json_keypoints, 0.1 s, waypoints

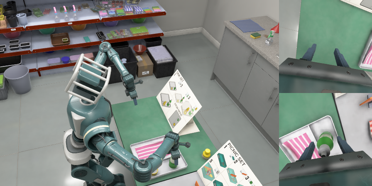R 472 -328 85, 18 -2 -98, -14 -99 0, 75. L 364 161 153, 21 -1 -98, 1 -100 1, 60. Base. Camera -42 -1071 1390, 25 70 -67, 95 -31 3
{"right": {"points": [450.7, -325.5, 203.1, 478.8, -281.6, 85.1, 465.3, -375.1, 84.9]}, "left": {"points": [338.6, 162.3, 269.9, 364.3, 121.0, 153.1, 363.7, 201.2, 152.1]}, "base": [0.0, 0.0, 0.000]}

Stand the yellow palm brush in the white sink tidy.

{"right": {"points": [447.7, -325.3, 217.1, 475.6, -281.4, 99.1, 462.1, -374.9, 98.9]}, "left": {"points": [338.4, 162.2, 270.0, 364.1, 120.9, 153.2, 363.5, 201.1, 152.2]}, "base": [-0.5, 0.2, -0.001]}
